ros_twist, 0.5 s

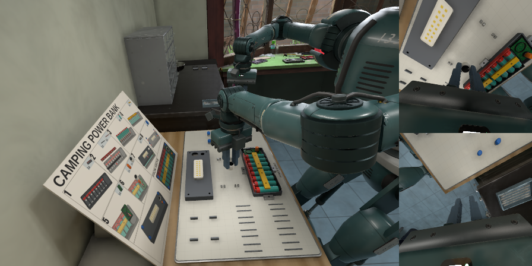R 352 -312 138, 0 0 -100, 96 -28 0, 18. L 443 19 71, 0 -1 -100, -90 -43 0, 20. Base. Camera 530 539 499, 0 -86 -52, -100 3 -5

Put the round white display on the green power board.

right_twist: {linear: {x: 0.000, y: 0.000, z: 0.000}, angular: {x: 0.00, y: 0.00, z: 0.00}}
right_gripper: {position: 0.018}
left_twist: {linear: {x: -0.144, y: -0.195, z: -0.005}, angular: {x: 0.01, y: 0.00, z: 0.55}}
left_gripper: {position: 0.000}
cmd_vel: {linear: {x: 0.000, y: 0.000}, angular: {z: 0.000}}
